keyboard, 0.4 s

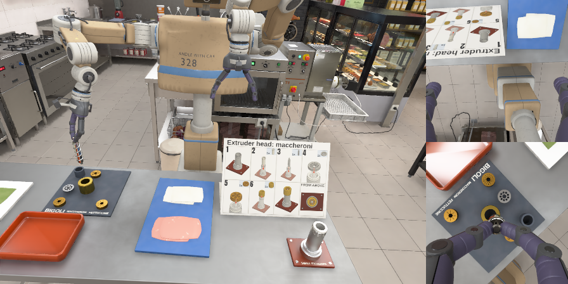R -484 515 814, -25 94 -23, -69 0 73, 5, tips 0 -12 145, 0 10 146. L 91 331 838, 0 100 0, -100 0 1, 126, tips 0 75 146, 0 -74 147. Base. Camera 766, 3 53 85, 100 -6 0

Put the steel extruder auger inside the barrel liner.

R> d58 r25 s70 q10 x5
